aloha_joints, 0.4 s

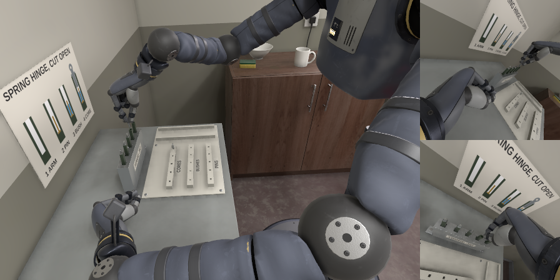R joints 52 17 -55 92 15 -89 59, 625 -69 151, 8 -1 -100, 99 -15 8, 0, tips 15 41 125, 16 54 126, 7 44 67, -10 41 60, -22 40 54. L joints 44 30 -51 46 135 -63 -26, 592 140 69, -37 -86 -34, -92 40 0, 0, tips 13 -39 123, 21 -48 125, 4 -49 125, -12 -51 122, -28 -53 110. Torso joints 789. Base. Camera 436 547 499, -4 -81 -58, -100 7 -3
[0.764, 0.530, -0.888, 0.807, 2.360, -1.103, -0.447, 0.00, 0.013, -0.039, 0.123, 0.021, -0.048, 0.125, 0.004, -0.049, 0.125, -0.012, -0.051, 0.122, -0.028, -0.053, 0.110, 0.904, 0.298, -0.953, 1.612, 0.260, -1.558, 1.034, 0.00, 0.015, 0.041, 0.125, 0.016, 0.054, 0.126, 0.007, 0.044, 0.067, -0.010, 0.041, 0.060, -0.022, 0.040, 0.054, 0.789, 0.000, 0.000, 0.000]

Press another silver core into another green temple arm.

[0.765, 0.530, -0.888, 0.806, 2.360, -1.104, -0.448, 0.00, 0.014, -0.042, 0.123, 0.022, -0.050, 0.125, 0.004, -0.049, 0.124, -0.012, -0.051, 0.122, -0.027, -0.054, 0.110, 0.898, 0.297, -0.956, 1.610, 0.253, -1.552, 1.038, 0.00, 0.015, 0.048, 0.123, 0.017, 0.048, 0.124, 0.007, 0.044, 0.067, -0.010, 0.041, 0.061, -0.021, 0.040, 0.054, 0.789, 0.000, 0.000, 0.000]
